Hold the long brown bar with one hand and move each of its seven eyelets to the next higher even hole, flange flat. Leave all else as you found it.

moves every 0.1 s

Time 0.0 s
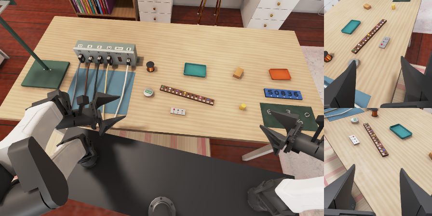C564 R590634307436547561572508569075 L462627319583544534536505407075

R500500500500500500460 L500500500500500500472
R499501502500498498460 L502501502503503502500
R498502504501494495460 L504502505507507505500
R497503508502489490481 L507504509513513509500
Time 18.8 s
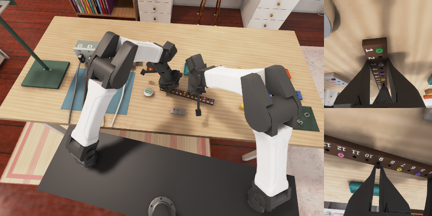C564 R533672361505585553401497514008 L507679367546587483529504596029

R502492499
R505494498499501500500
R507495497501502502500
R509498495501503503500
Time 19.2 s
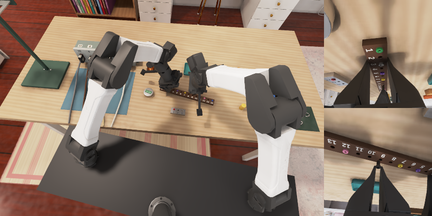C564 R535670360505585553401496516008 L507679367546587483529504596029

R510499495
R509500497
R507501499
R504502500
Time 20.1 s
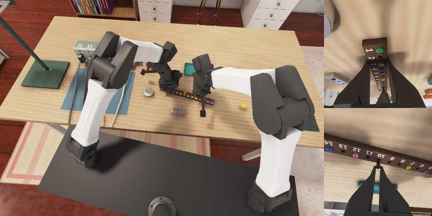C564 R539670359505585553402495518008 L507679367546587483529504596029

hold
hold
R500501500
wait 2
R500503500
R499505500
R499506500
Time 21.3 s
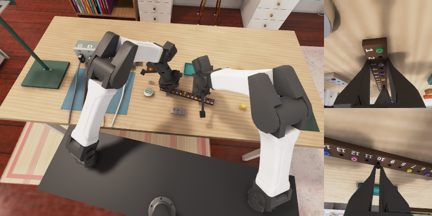C564 R539672359505584553402494518008 L507679367546587483529504596029

R500504499
R500506499
R501506499
R501505498500500500513
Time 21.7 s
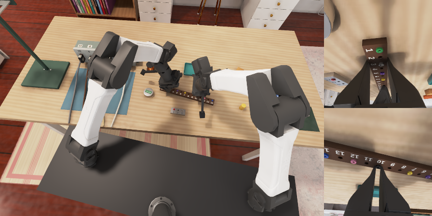C564 R538674359505584553402495517008 L507679367546587483529504596029

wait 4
R503503497
hold
hold
R502498498499495499526
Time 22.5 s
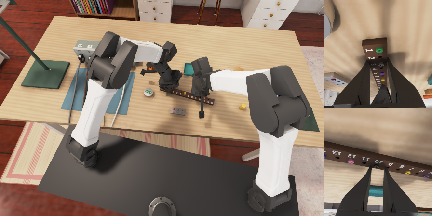C564 R538674360504584554402493517023 L507679367546587483529504596029

R501492499500489499500
R503488498500480499500
R505486497500474498500
R512489494500470498500
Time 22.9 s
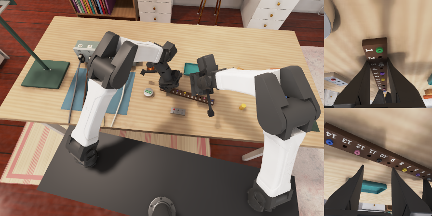C564 R539670359493584554400495495047 L507679367546587483529504596029

R518493490500469498500
R523496488499468498500
R525498487499468498500
R525500488499468498500
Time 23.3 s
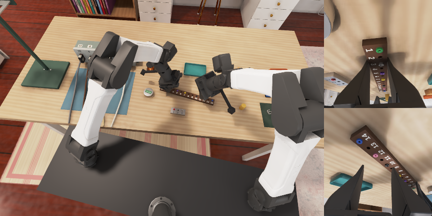C564 R548668354472585545413497451047 L507679367546587483529504596029

R523502490499469498500
R520503491499469498500
R516505492499468498500
R512507494499470499500
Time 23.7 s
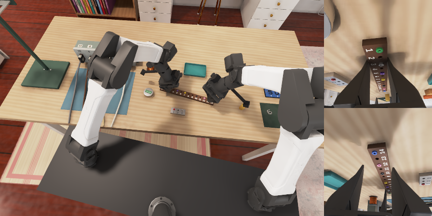C564 R555670351459587529440499420047 L507679367546587483529504596029

R509508496500474499500
R506507497500481499500
R503505498500489499500
R501503500499495500500
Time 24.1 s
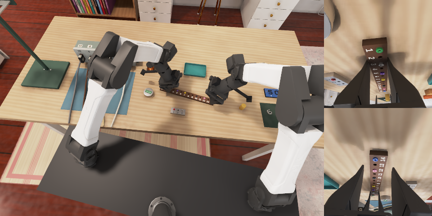C564 R557672350455587520459499409047 L507679367546587483529504596029

R501502500
R501501500500499500500
hold
hold
R500506499
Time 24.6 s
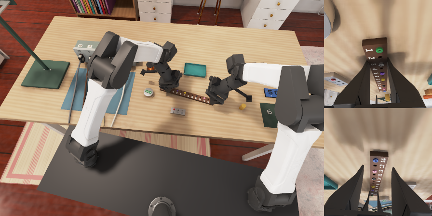C564 R557672350455587519460499408047 L507679367546587483529504596029

R501511499500499500500
R501513500
R500511500
R500507500
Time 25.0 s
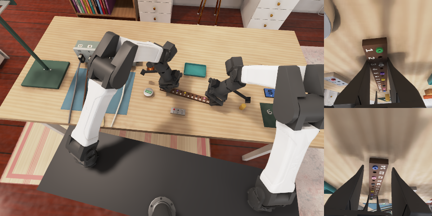C564 R558676350455587519461499408047 L507679367546587483529504596029

hold
hold
R500501500
R500501500500500501476
hold
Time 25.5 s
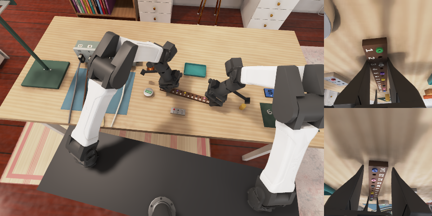C564 R558677350454587519461499408047 L507679367546587483529504596029

hold
hold
hold
hold
